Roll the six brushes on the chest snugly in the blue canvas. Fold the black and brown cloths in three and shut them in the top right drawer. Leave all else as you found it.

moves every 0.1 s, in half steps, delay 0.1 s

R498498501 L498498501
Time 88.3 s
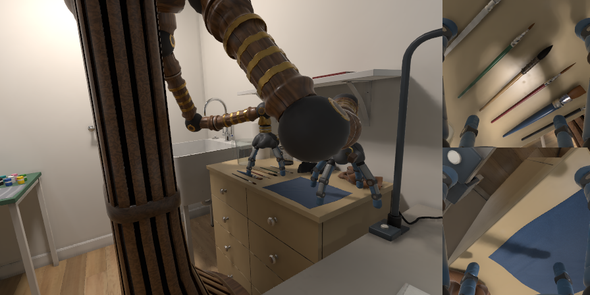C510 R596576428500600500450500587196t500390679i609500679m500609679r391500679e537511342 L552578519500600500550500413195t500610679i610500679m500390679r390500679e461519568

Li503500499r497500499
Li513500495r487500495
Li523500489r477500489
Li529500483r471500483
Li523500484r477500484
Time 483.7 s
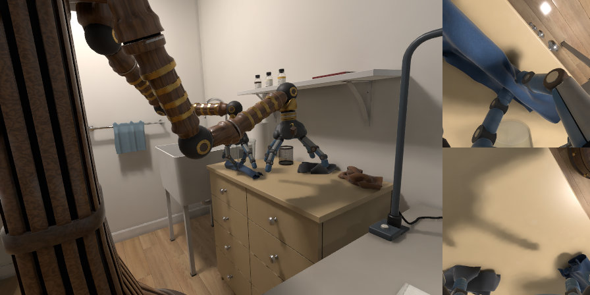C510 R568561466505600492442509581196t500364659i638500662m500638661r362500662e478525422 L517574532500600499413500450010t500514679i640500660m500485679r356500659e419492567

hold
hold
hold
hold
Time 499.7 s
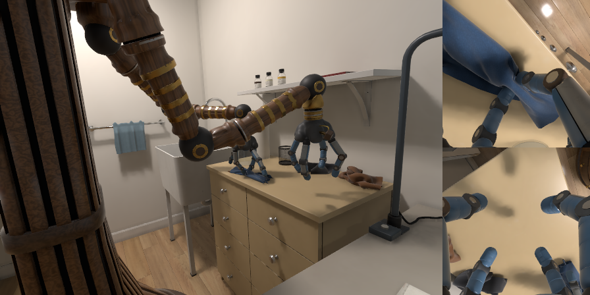C510 R580559440506600506430500571099t500438679i558500679m500557679r442500679e479526418 L527579516500600500413500450010t500514679i640500660m500484679r356500659e433496558

R505498491503504497500t500504499i490500498m500491498r510500498 L514500475
R505498491503504497500t500504500i499500500m500499500r501500500 L514498475
R505498489503504497500t500505500i497500500m500498500r503500500 L514498475e526496489
R505498489501504496500i504500501m500504501r496500501 L513500477
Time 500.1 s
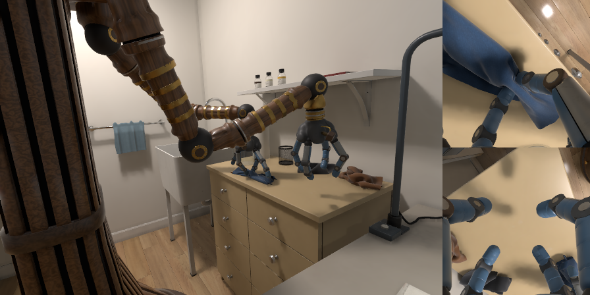C510 R582559438509599508432500573088t500445679i552500679m500552678r448500679e479527417 L530579510500600500413500450010t500514679i640500660m500484679r356500659e437496556

R505498491501504498500 L514498475
R503498490502504499500 L512498474
R503498490503504497500 L511500476
R505498491503502497500 L511498478
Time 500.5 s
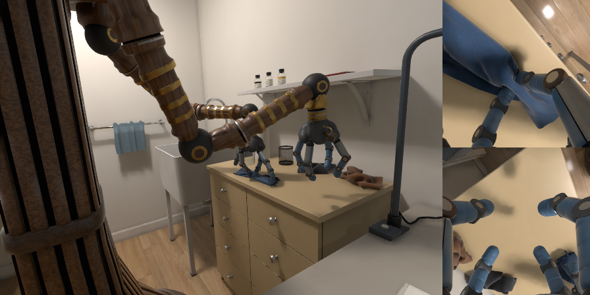C510 R583559436510599509434500575090t500445679i554500679m500554679r446500679e479527416 L533579505500600500413500450010t500514679i640500660m500484679r356500659e442496553

R505496491503502497500 L511498478
R502498492 L509498482
R502498494501502498500 L508498486
R502498494501502498500 L506500487
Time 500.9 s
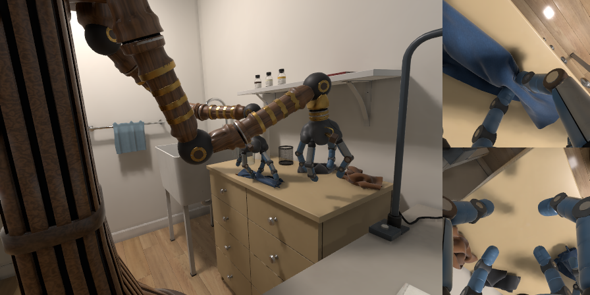C510 R584559435512599510435500576090t500445679i554500679m500554679r446500679e479528416 L536579501500600500413500450010t500514679i640500660m500484679r356500659e445496550

R502498494502502499500 L505500489
L503498490
Le509494498
hold
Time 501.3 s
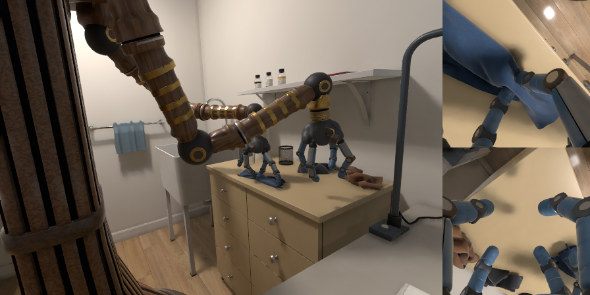C510 R585559434513598511436500576090t500445679i554500679m500554679r446500679e479528415 L537579499500600500413500450010t500514679i640500660m500484679r356500659e446496549

hold
hold
hold
hold
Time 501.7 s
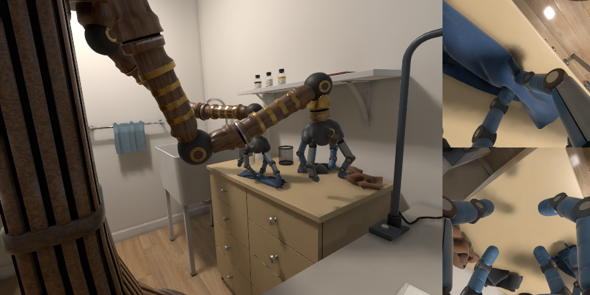C510 R585559434513598511436500576090t500445679i554500679m500554679r446500679e479528415 L537579499500600500413500450010t500514679i640500660m500484679r356500659e446495549

hold
hold
hold
hold
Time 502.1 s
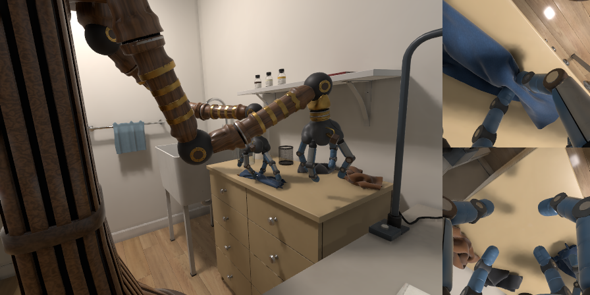C510 R585559434513598511436500576090t500445679i554500679m500554679r446500679e479528415 L537579499500600500413500450010t500514679i640500660m500484679r356500659e446495549

hold
hold
hold
hold
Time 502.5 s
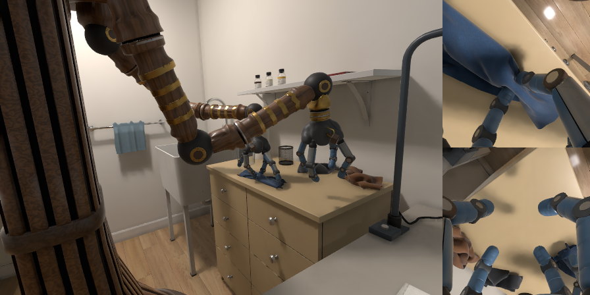C510 R585559434513598511436500576090t500445679i554500679m500554679r446500679e479528415 L537579499500600500413500450010t500514679i640500660m500484679r356500659e446495549

Lt500502500i503500499m500499500r498500499
Lt500508500i506500497m500493500r500500501
Lt500515500m500486500r499500500
Lt500518500m500482500r499500500
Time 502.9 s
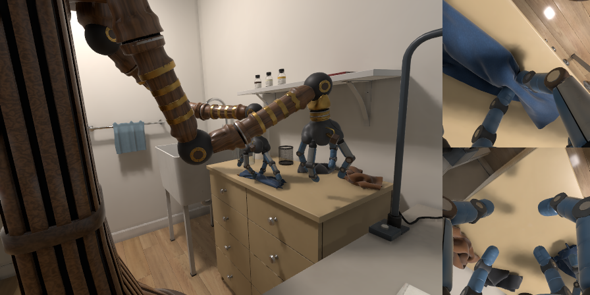C510 R585559434513598511436500576090t500445679i554500679m500554679r446500679e479528415 L537579499500600500413500450018t500519679i646500658m500482679r355500658e446495549

Lt500517500m500482500
Lt500514500m500485500
Lt500508500
Lr499500499
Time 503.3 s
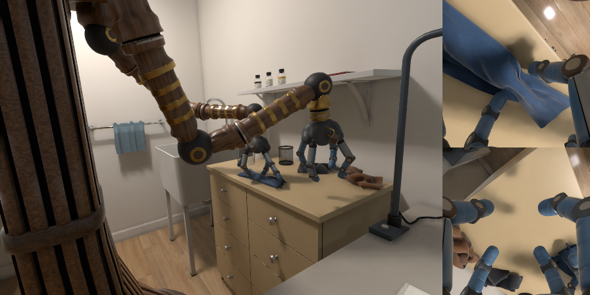C510 R585559434513598511436500576090t500445679i554500679m500554679r446500679e479528415 L537579499500600500413500450061t500541679i646500657m500460678r355500659e446495549

hold
hold
L499496498
hold
hold
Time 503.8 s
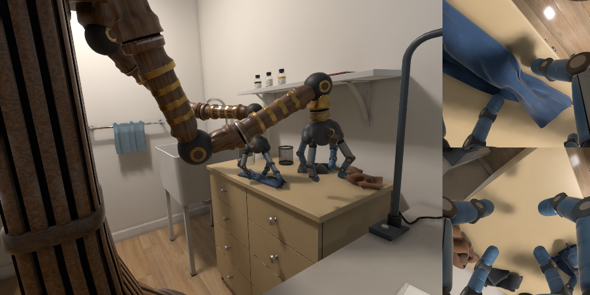C510 R585559434513598511436500576090t500445679i554500679m500554679r446500679e479528415 L537579499500600500413500450063t500542679i646500657m500459678r355500659e446495549

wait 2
L498496499
hold
L498490499
L498482499
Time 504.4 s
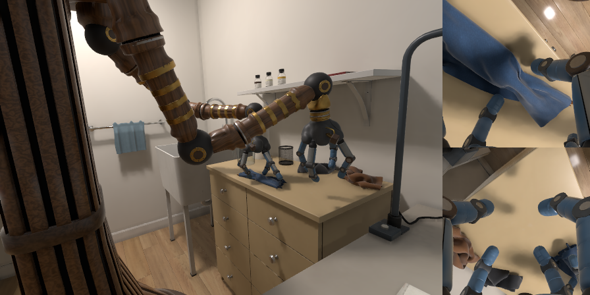C510 R585559434513598511436500576090t500445679i554500679m500554679r446500679e479528415 L537578499500600500413500450063t500542679i646500657m500459678r355500659e446495550

L498474501
L498468501
L496464501
L496466501500502500500
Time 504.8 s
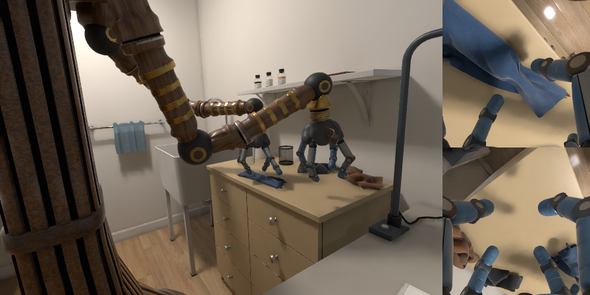C510 R585559434513598511436500576090t500445679i554500679m500554679r446500679e479528415 L537571499500600500413500450063t500542679i646500657m500459678r355500659e446494551

L490466505502510499500e503480518
L486468511503518497500
L482470520504522495500
L476472524506522495500
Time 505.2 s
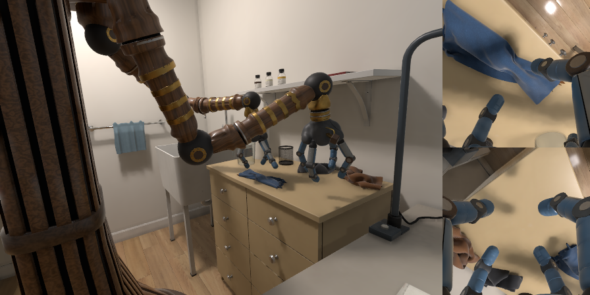C510 R585559434513598511436500576090t500445679i554500679m500554679r446500679e479528415 L534565502503600502408504461063t500542679i646500657m500459678r355500659e444490556

R496498499 L472474531506522495500
L472478531504524495500
L473482529504524495500
L475486528505522497500e476476531
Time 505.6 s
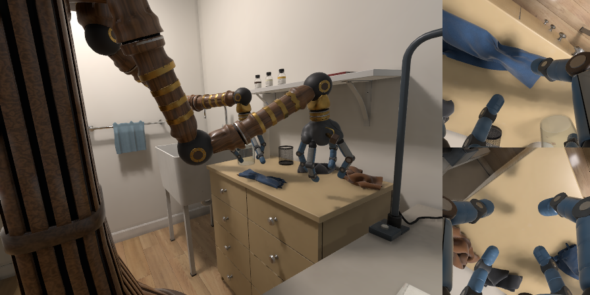C510 R584559434513598511436500576090t500445679i554500679m500554679r446500679e479528415 L528559510509600505402510480063t500542679i646500657m500459678r355500659e436487564

L476490524505522497500
L479490523507522498500
L479490521507522498500
L481490522507524498500
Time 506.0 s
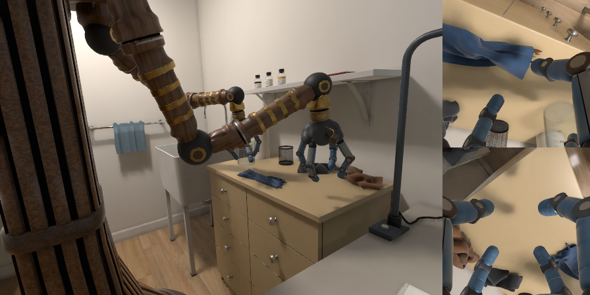C510 R584559434513598511436500576090t500445679i554500679m500554679r446500679e479528415 L524558514512599507401512496063t500542679i646500657m500458678r355500659e431482570

L481492522506524500500
L481492522504522499500
L481492522505522497500
L482494520507522498500
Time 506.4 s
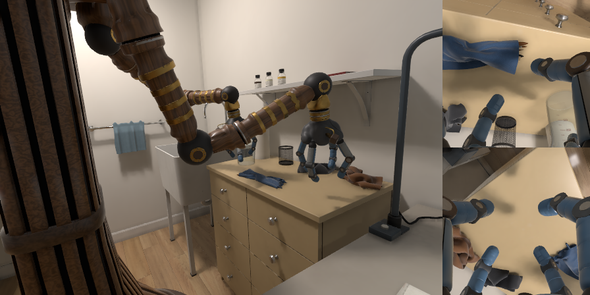C510 R584559434513598511436500576090t500445679i554500679m500554679r446500679e479528415 L521556520515598509402513514063t500542679i646500657m500459678r355500659e426478574

L480494517507522498500e486474519
L482496518507522498500
L485496516505520497500
L487496515504518499500
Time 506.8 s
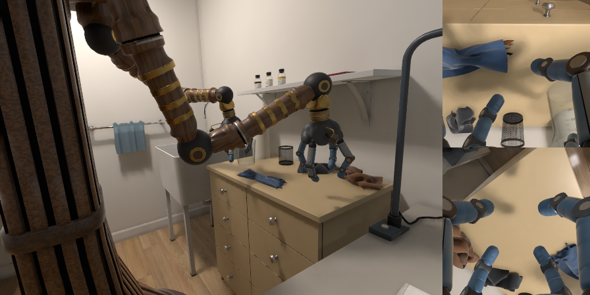C510 R584559434513598511436500576090t500445679i554500679m500554679r446500679e479528415 L517556524518598511406514531063t500542679i646500657m500458678r355500659e422473578

L488496511504516499500
L491498508502514499500
L492498506502510499500
L492498506502508499500
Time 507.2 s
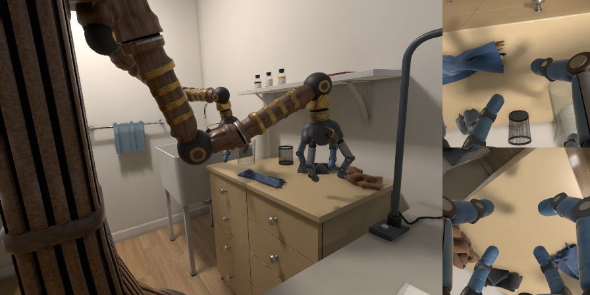C510 R584559434513598511436500576090t500445679i554500679m500554679r446500679e479528415 L515555526520597512410514541063t500542679i646500657m500459678r355500659e419470580

hold
hold
hold
Lt500506502i497500503m500494502r501500501
Lt500524506i487500510m500476506r511500508
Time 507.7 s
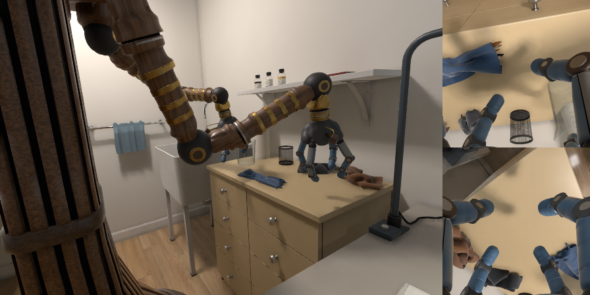C510 R584559434513598511436500576090t500445679i554500679m500554679r446500679e479528415 L515555527521597512411514543070t500545680i645500659m500455680r356500660e418470581

Lt500546505i475500517m500452505r524500515
Lt500554499i469500517m500445499r530500517
Lt500542495i476500512m500455495r524500512
Lt500522495m500475494
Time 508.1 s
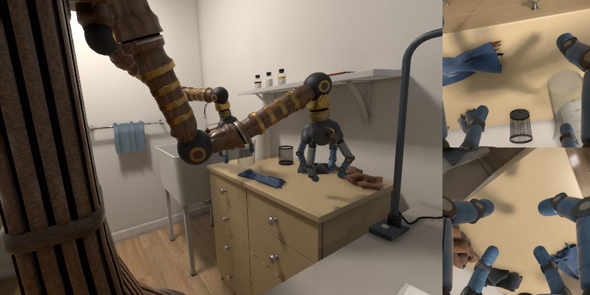C510 R584559434513598511436500576090t500445679i554500679m500554679r446500679e479528415 L515555527522597513411514543180t500600682i615500677m500401682r376500673e418469581

Lt500510497r516501507
Lr517501507
Lr518501507
Rt500502500i498500500m500498500r502500500 Lt500496500i498500500m500501500r517501506
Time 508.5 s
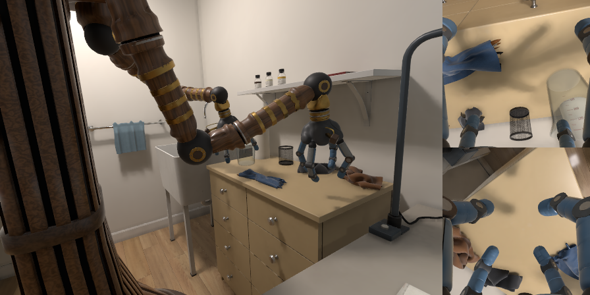C510 R584559434513598511436500576090t500445679i554500679m500554679r446500679e479528415 L515554527523596514411514543195t500610679i610500679m500391679r383499676e419469581

R497500503t500507500i492500500m500493500r508500500 L498506499494504505500t500489500i492500500m500507500r517501504
R496500507500498500500t500512500i488500500m500488500r512500500 L500508500494508505500t500489500i488500500m500512500r519501503
R495500511500496500500t500512500i487500500m500488500r512500500 L502510499494510505500t500491500i489500500m500511500r518501503
R492502514500494500500t500512500i487500500m500488500r513500500e499496512 L502512499494512505500t500494500i489500500m500511500r519500503
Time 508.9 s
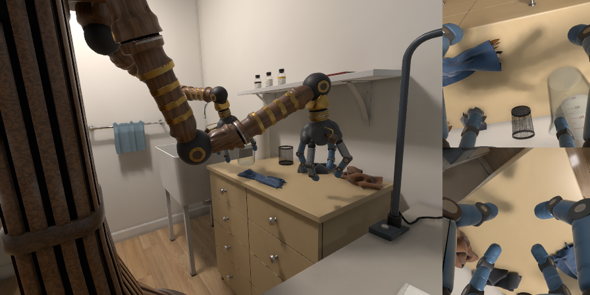C510 R584559436513598511435500576068t500456679i544500679m500544679r456500679e478528415 L515554527523596515413514548176t500598679i598500679m500402679r391500676e420468581

R491504518498492499500t500512500i488500500m500488500r512500500e497498512 L504512501492516506500i489500500m500511500r519500503
R489504522498492501500t500503499i496500498m500496498r504500498 L504514501491520508500t500496500i489500500m500511500r519501503
R489504524499492502500t500501500i498500500m500499500r502500500 L505516504493522508500t500495500i489500500m500511500r518502503
R488504528500490500500t500501500i499500500m500499500r501500500 L505516504493522508500t500494499i489500500m500511500r517503502
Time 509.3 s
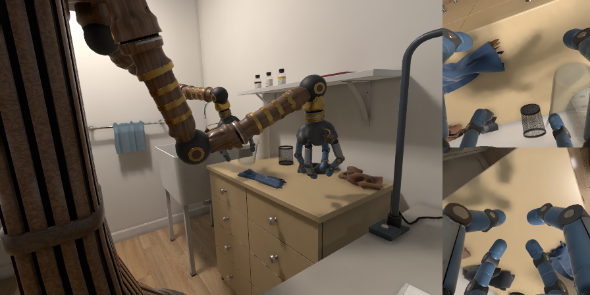C510 R582560440512599511430500572052t500464678i535500678m500536678r465500678e477528417 L517556527523596512421512560157t500592680i585500679m500415679r409499678e421466582

R483504528498488499500t500505499i494500499m500494499r506500499 L506506502494524505500t500493500i489500500m500511500r513501501e507478506
R481504528499488502500t500501500i499500500m500499500r501500500 L507502498497528503500t500493500i489500500m500511500r512501500
R483504528499488502500i499500500m501500500r501500500 L507502498499528502500t500492500i489500500m500512500r512500500
R485506531500486500500t500503499i496500498m500496498r504500498 L509502498501528502500t500491500i488500500m500512500r512500500
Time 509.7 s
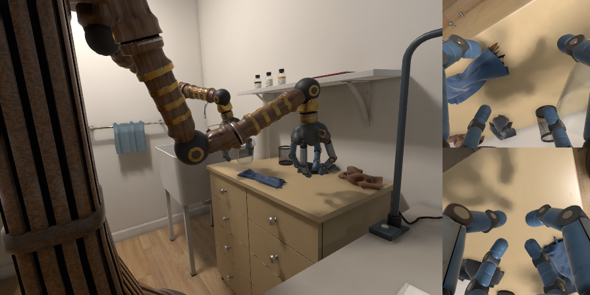C510 R578561447510599511424501565048t500466678i532500678m500534678r467500678e476528417 L519558527522597506434510574134t500583679i572500679m500429679r425500679e422461583

R484506533500486500500t500502500i499500500m500498500r501500500 L509502498501528502500t500490500i488500500m500512500r512500500
R485506531499488502500t500502499i496500499m500497499r504500499 L509502498501528502500t500490500i488500500m500512500r512500500
R485506531499488502500t500504498i493500497m500493497r507500497 L507504498502528501500t500490500i488500500m500512500r512500500
R485506531500488500500t500498501i502500501m500502501r498500501 L508504500502528501500t500489500i487500500m500513500r512500500
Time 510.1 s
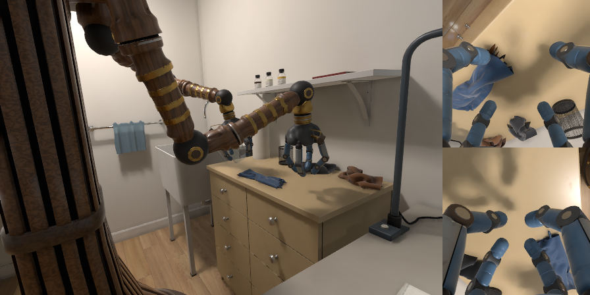C510 R574563456508599511417500556038t500471677i526500676m500528676r473500676e475528418 L521559527522598503454508588104t500568679i556500679m500445679r441500679e425458583

R483506528500488500500t500501500i499500500m500499500r501500500 L507504498501528502500t500488500i488500500m500511500r512500500
R483506528499488502500t500504499i496500499m500496499r504500499e497492516 L507502498502528501500t500488500i494500500m500506500r511500500
R485504531499488502500t500499501i503500502m500503502r497500502 L509502498502526501500t500487500i496500500m500504500r505500500
R484504533498488499500i505500502m500503502r496500502 L509502498502526501500t500487500r504500500
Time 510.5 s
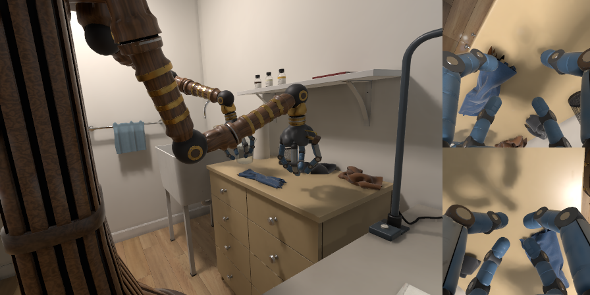C510 R571564462506599511413500549036t500472677i526500677m500527677r474500677e474527420 L523560527521598500471506595082t500555679i548500679m500453679r452500679e428454583

R485506529498488499500i506500502 L509504496501528502500t500497499i494500499m500506499r505500499e522484496
R485506531500488500500 L509504498501528502500t500498500i499500500m500501500r502500500e522482496
R485506531499488502500 L509502498502528501500t500497500m500499500e520484495
R483506530499488502500 L509502498502528501500t500496500
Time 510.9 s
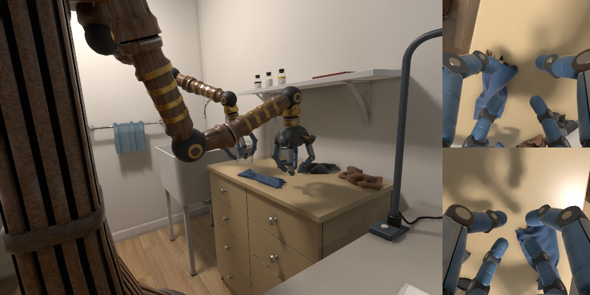C510 R568566469505599510409501541043t500468679i532500679m500531679r469500679e473526421 L525561527519598497492505600073t500548679i545500679m500456679r455500679e431450583

R483504528500488500500 L509504498502526501500i501500500
R486504527500488500500 L507504498502524501500
R486504525499490502500 L507502498502524501500
R487504521499490502500 L505502497501522502500
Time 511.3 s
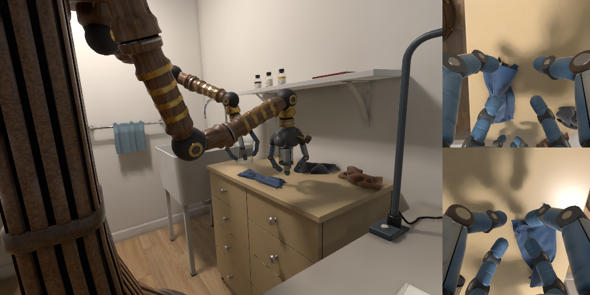C510 R565567476503599510405500533044t500468679i532500679m500531679r469500679e473526423 L527562527518598494512504599072t500546679i546500679m500454679r454500679e434448582

R491502518500492500500 L504502499501518502500
R492502514500494500500 L504500499502514501500
R492502512500494500500 L503500497502510501500
R493502508 L501500496502508501500
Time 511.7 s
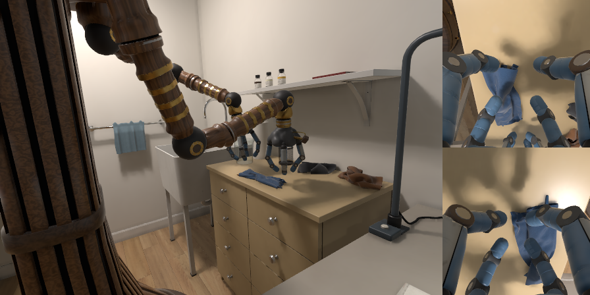C510 R563568480503600509404500527044t500468679i532500679m500531679r469500679e473525424 L528563528516599493524503597072t500546679i546500679m500454679r454500679e436447581

R497500503500498500500 L501498496500506500500
hold
R499498498
L499500498
hold
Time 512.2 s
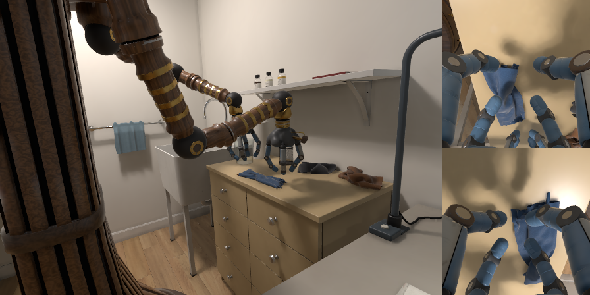C510 R563568481503600509404500526044t500468679i532500679m500531679r469500679e473525424 L528563527516599493526503597072t500546679i546500679m500454679r454500679e437447581

hold
hold
R501500496
hold
hold
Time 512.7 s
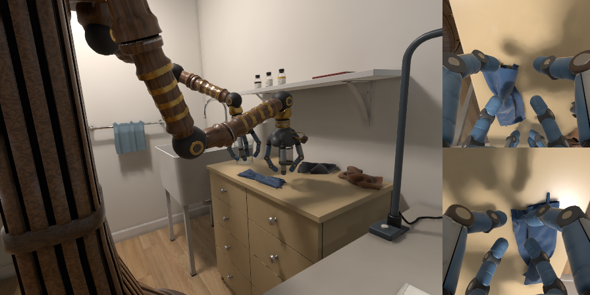C510 R563569481503600509404500526044t500468679i532500679m500531679r469500679e473525424 L528563528516599493526503597072t500546679i546500679m500454679r454500679e437447581

hold
R498500499t500496500i504500500m500505500r495500500 L502500494502500501500t500496500i495500500m500505500r505500500
R496502501t500494500i506500500m500507500r493500500 L505502491t500495500
R494504505498500501500 L507504490501500502500t500495500i495500500m500505500r505500500
R494504507 L510506488503500505500i496500499m500504499r504500499
